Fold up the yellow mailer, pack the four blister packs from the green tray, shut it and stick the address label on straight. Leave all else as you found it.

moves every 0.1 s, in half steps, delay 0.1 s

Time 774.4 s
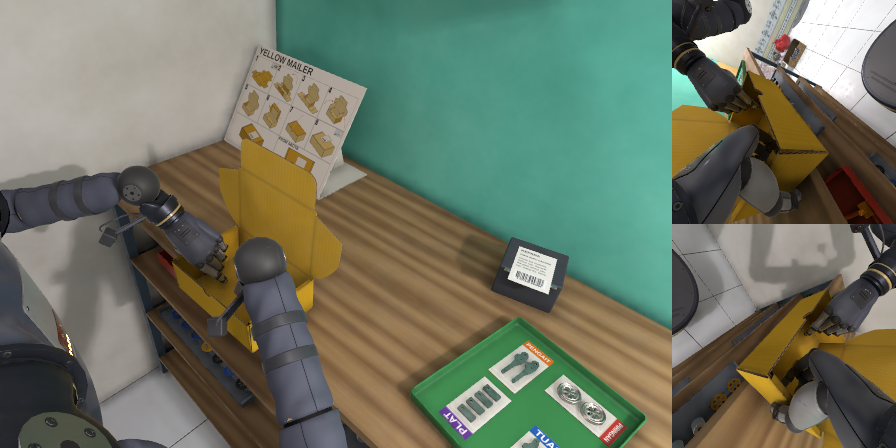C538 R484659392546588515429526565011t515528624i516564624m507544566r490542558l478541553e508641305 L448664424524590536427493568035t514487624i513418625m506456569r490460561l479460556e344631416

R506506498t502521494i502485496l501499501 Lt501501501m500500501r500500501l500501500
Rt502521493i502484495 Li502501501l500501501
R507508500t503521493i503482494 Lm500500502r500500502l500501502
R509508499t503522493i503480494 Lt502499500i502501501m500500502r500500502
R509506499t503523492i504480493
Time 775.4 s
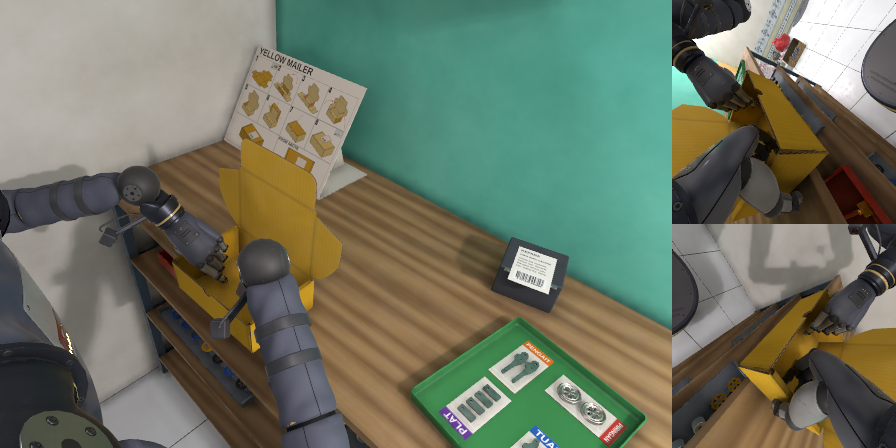C538 R485658391545588516428525565008t517532624i518566625m507544567r490541559l479540553e509641304 L448664424524590536427492568038t514490624i513417624m506456571r490459563l479461557e345632417

R506510498t501526489i501471488
Rt499528488i497470487 Lm500501501r500500501l500500501
Rt499529487l500501499
Rt503531486i498483492m500500499r499500499
Rt505532485 Lt501499501i502501501m500500501
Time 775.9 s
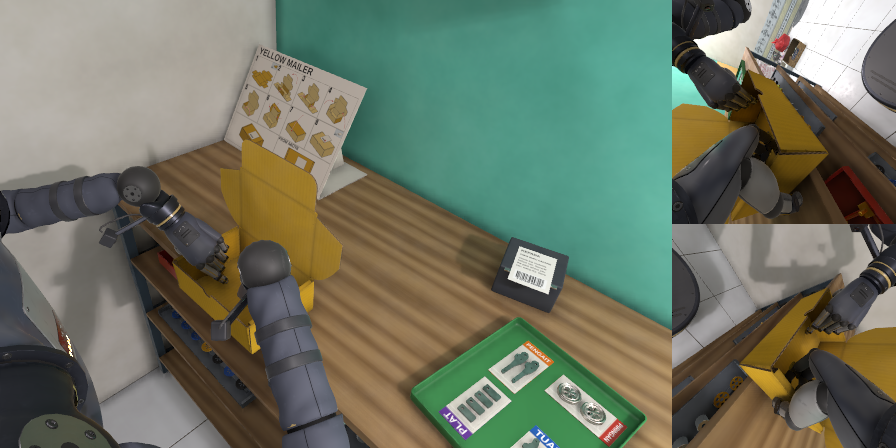C538 R485659390546588515429526565000t516535623i519554622m507545566r490542558l478541553e509641303 L448664423524590536427492568038t514491624i513417625m506457572r490459564l479461558e345632416

Rt506533484i502481491
R502508506503498505500t506534483i502479489 Lr500500501
R500512507510498510500t506534482m500500498r500501499 Lt501496500i502503500
R498516508513500515500t506536480l500500499 Lt501491500i502507500m500500498r500500498l500500499
R498522508514500517500t507538479i504480489 Lt501492500m500500497l501499498
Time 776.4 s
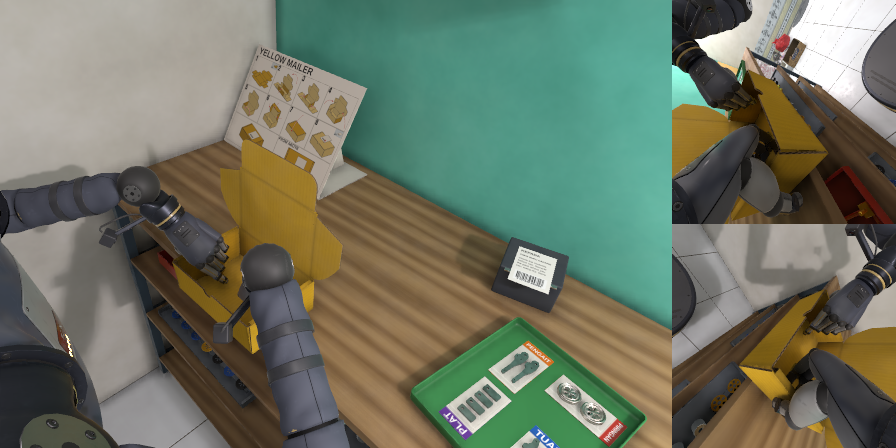C538 R485659390543589518428521566000t516534623i517552622m506546565r490543557l478541552e509641302 L448664423524590536427492568038t514490624i513417625m506457572r490460564l479461558e345631416

R498524508513498515500t505537481i505476485r500500499 Lm500500497r500500497
R498526508513498515500t505539480 Lm500500497r499500497l501499498
R498528508511498517500t505540479 Lt501499500i502505500m500500497l500500498
R499530506510498515500m500498499 Lt501500500i502504500m500499498r500499498
R499530506509498513500m500498500 Lt501501500i502503500m500499500r500499500
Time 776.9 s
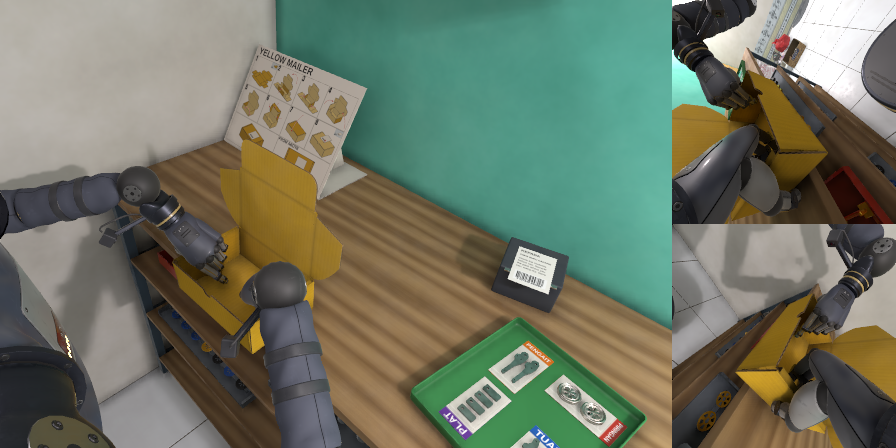C538 R484660391533590528426506567003t515529624i518547619m506548563r490543556l478541551e508644295 L448664423524590536427493568035t514487624i513417625m506457568r490460560l479460555e345631416

Lt501501500i502503501m500500502r500500501l500500501
Li502502501r500500502l500500502
Rt506544478 Lt502500500m500501503r500500502
Lt502500501r500500502l501501502
Li502501501m500500502r500500502
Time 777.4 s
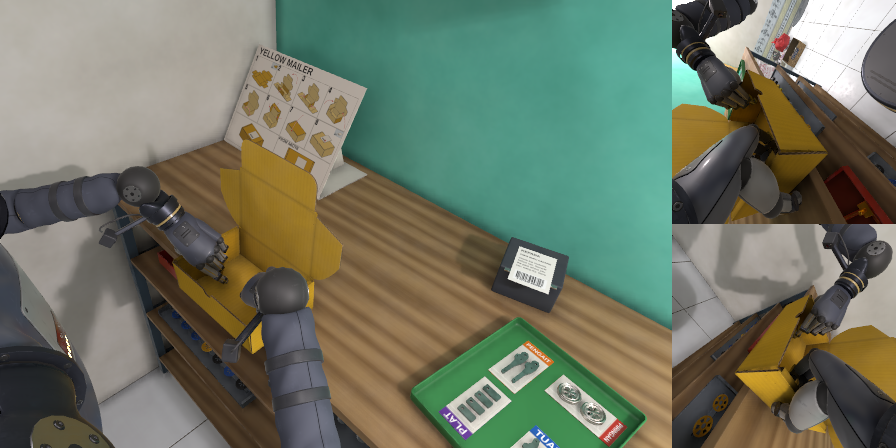C538 R484660391531590530427503568003t514528624i518546619m506548563r490543556l478541551e507645293 L448664423524590536427492568038t514491624i513417625m506457571r490459562l479461557e345632416

hold
R501526504499498506500 L503514508t501498500i502502501l500500501
R502522503497498502500 L505496511t502493500i503506500l500499500
R502520503494498499500 L519486524t501492500i502508500m500500497r500500498l500499498
R504516502493496497500 L537490543t501493500i501508500r500500497
R504512502492496496500 L549498554t500503500i500495500m500500503r500500502l500501503
